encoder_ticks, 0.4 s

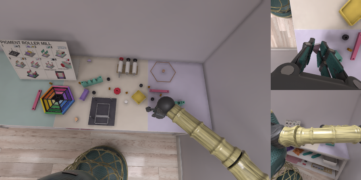R joints 114 71 51 126 -93 -72 -28, 561 -361 124, 0 0 -100, 99 -15 0, 18. Torso joints 696. Base. Camera 364 -211 1000, 36 2 -93, 18 -98 5
3346,2855,2627,3486,984,1223,1726,18,696,0,0,2048

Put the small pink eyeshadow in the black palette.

3325,2721,2660,3510,1011,1257,1843,8,693,0,0,2048
